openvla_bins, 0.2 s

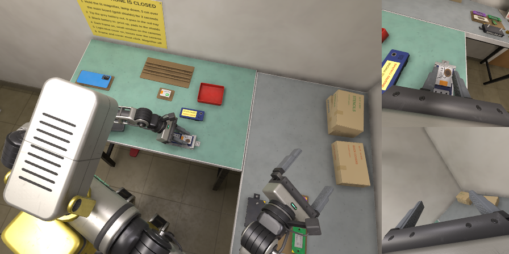R 288 108 594, 70 -62 35, 65 76 6, 110. L -23 47 1063, 77 41 50, -22 90 -39, 35. Base. Camera 1038, 1 -40 -92

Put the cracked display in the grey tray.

128 128 128 128 128 128 255 128 125 122 128 128 128 74 128 128 128
